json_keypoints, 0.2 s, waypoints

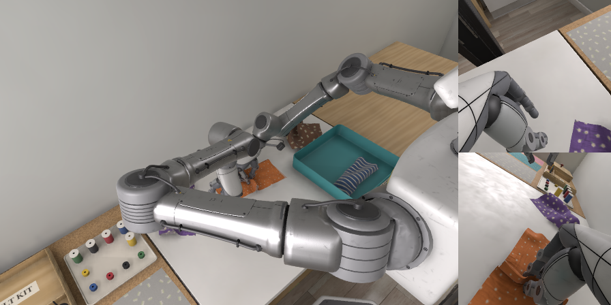R 622 22 816, -8 4 -100, 12 99 3, 0, tips 16 34 133, 24 48 133, 3 49 134, -11 50 131. L 538 217 936, 40 25 -88, 91 0 42, 14, tips 15 -29 134, 16 -72 135, 7 -47 80, -11 -44 71. Base. Camera -22 549 1783, 58 -41 -70, -62 -79 -5
{"right": {"points": [632.5, 16.4, 935.1, 621.3, 11.6, 815.3, 623.7, 31.4, 815.9], "thumb": [15.9, 33.5, 132.9], "index": [24.1, 47.5, 133.4], "middle": [3.1, 49.2, 133.6], "ring": [-11.3, 50.0, 130.9]}, "left": {"points": [489.3, 186.8, 1041.6, 553.4, 217.2, 943.3, 522.4, 217.1, 929.0], "thumb": [15.0, -29.2, 134.3], "index": [16.5, -71.9, 135.2], "middle": [6.9, -47.1, 80.4], "ring": [-10.6, -43.8, 70.9]}, "base": [0.0, 0.0, 0.000]}

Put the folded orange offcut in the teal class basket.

{"right": {"points": [632.1, 15.5, 933.5, 620.5, 11.1, 813.7, 622.9, 30.9, 814.4], "thumb": [17.9, 58.6, 124.4], "index": [20.3, 36.2, 127.9], "middle": [5.1, 42.2, 130.6], "ring": [-11.1, 51.9, 131.5]}, "left": {"points": [489.8, 186.9, 1041.2, 553.7, 217.3, 942.9, 522.8, 217.2, 928.6], "thumb": [15.2, -28.4, 134.2], "index": [16.3, -71.5, 135.1], "middle": [6.9, -47.2, 80.7], "ring": [-10.6, -43.3, 70.6]}, "base": [0.2, 0.0, 0.000]}
